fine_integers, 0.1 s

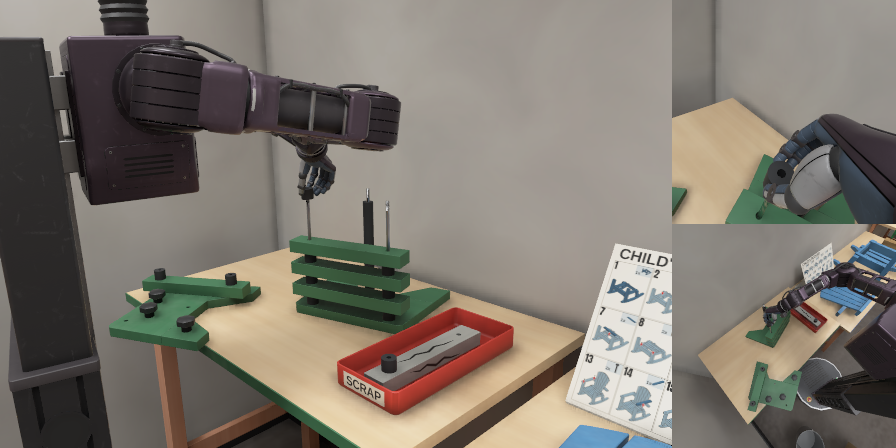R 436 251 1037, -18 36 -92, 86 50 3, 20, tips 12 23 104, 17 55 105, 3 56 105, -10 50 102, -23 52 92. Base. Camera -93 -900 1290, 45 86 -26, 88 -47 -4
43600,25091,103674,-13825,-24171,-3238,2021,1249,2256,10442,1745,5469,10543,310,5606,10535,-1039,4973,10194,-2317,5181,9165,0,0,0

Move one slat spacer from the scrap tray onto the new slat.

43652,25139,102844,-13825,-24172,-3239,525,1286,3250,10220,1700,4869,10353,395,5184,10409,-1041,4985,10197,-2325,5175,9167,1,16,0
